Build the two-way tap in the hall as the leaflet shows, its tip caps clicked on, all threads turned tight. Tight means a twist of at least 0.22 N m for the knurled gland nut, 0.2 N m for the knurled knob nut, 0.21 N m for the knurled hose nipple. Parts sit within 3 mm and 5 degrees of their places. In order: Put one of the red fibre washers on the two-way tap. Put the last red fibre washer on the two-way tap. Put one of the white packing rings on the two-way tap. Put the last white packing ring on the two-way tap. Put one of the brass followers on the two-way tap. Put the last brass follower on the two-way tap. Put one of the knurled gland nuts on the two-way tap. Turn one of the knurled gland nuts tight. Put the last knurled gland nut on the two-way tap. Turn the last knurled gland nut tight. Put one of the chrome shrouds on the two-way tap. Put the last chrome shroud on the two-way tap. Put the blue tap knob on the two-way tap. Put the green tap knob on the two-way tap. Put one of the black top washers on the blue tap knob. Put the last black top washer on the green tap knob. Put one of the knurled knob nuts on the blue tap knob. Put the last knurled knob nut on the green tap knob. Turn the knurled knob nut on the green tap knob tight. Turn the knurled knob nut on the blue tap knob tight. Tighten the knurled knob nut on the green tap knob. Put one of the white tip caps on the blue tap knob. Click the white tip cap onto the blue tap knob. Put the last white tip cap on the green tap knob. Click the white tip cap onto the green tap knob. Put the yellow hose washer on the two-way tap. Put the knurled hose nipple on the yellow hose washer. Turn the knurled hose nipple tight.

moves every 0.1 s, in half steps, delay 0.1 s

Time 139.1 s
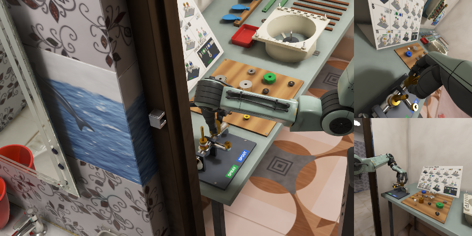C543 R497803571500600500523500597024t514534648i531577650m506578649r487552567e579763531

R506496501
hold
R503496500499502498500t516547477
hold
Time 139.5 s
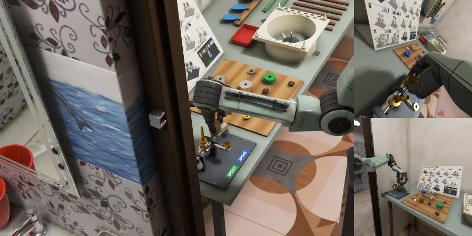C543 R497803571500600501524499597024t514534648i531577650m506578649r487552567e578763531

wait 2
Rt509525492i498486496m501489496
Rt499500500i500499500m500499500
Rt500499500i500501500m499500500
Rm499500500
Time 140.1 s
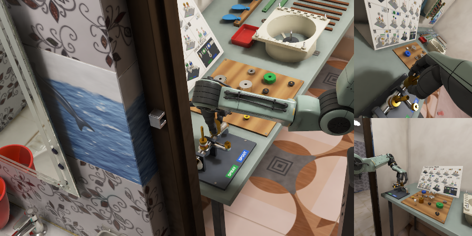C543 R497803571500600501525499597028t514532648i531577650m506579650r487552567e578763531

Rt501501500i499501500m500501500
R502500499t501501500i499501500m500502500
Rt501497499i499504499m500505499r500500501
Rt504494500i500507499m501507500r500498505
Rt505495500i500507499m502505500r500499506
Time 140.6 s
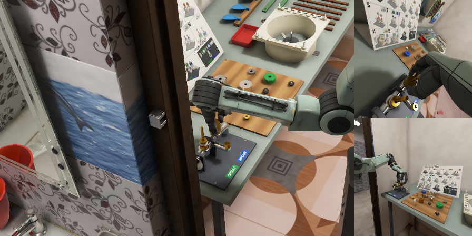C543 R497803571500600500525500597032t514530648i530581650m506581649r487552568e577763531

Rt504498501i500503501m502502501r500499506
Rt502501501i500499501m501499501r500499506
Rm500499500r500498505
Rr500498504
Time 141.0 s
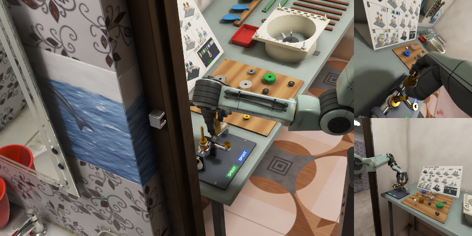C543 R497803571500600500525500597041t519526649i531586650m508586650r487550575e577763531

hold
hold
R500500500500480500500
R500500500500458500500
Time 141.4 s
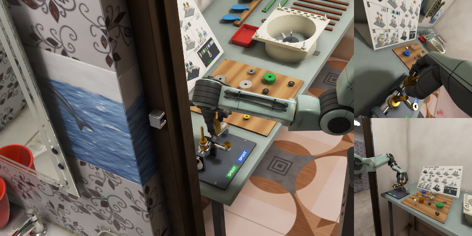C543 R497803571500600500519500598039t519527649i531585650m508585650r487548579e579763531

R503500500500442500500
R503500500500430500500
R503500500498424501500
R502500499500424503500
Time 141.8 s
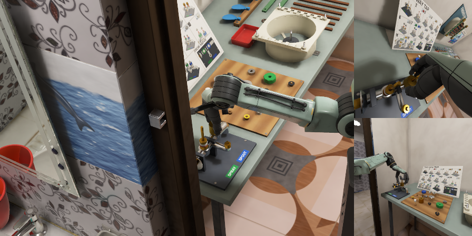C543 R497803571501600500468501595039t519527649i531585650m508585650r487548579e593767531

R500500500500428503500
R501500502500432503500
R501500502501436502500
R500500500500438500500
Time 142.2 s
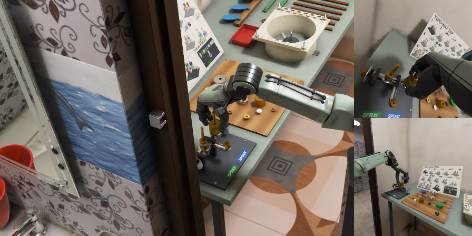C543 R497803571500600500428500570039t519527649i531585650m508585650r487548579e601769531

R500500500498440501500
R501500502498444501500
R501500502498452501500
R500500500498474501500
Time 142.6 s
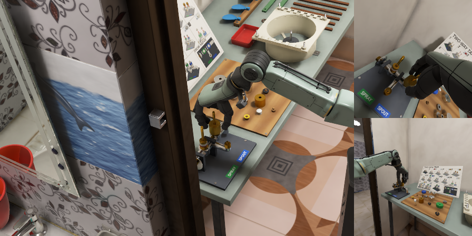C543 R498803571500600500405500532039t519527649i531585650m508585650r487548579e603769532

R500500500
R500500500500500500500
hold
Rt500503500i500496500m501498500
Rt500506500i500494500m501495500
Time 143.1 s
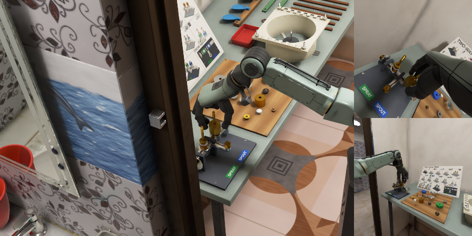C543 R497803571500600500403500525039t519527649i531585650m508585650r487548579e603769533

Ri500494500m500495500
Rt500505500i500498500m500495500
Rt500500499i500499499m500495500
Rt500504499i500495499m500499500
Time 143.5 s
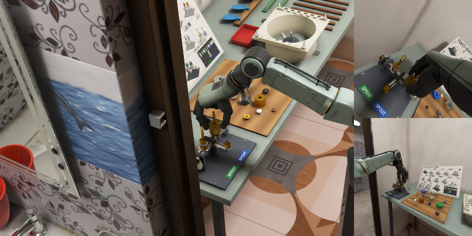C543 R497803571500600500403500525031t519531649i531581650m508580650r487548579e603769533

Rt502524493i498486496m499490496r500500498
Rt504537487i497480494m499484493r500500496
R502500499500504500500t504537486i497480494m499484493
R500500500500520500500t504537486i497479494m499483493r500500496
R500500500500532500500i497479493r500500497
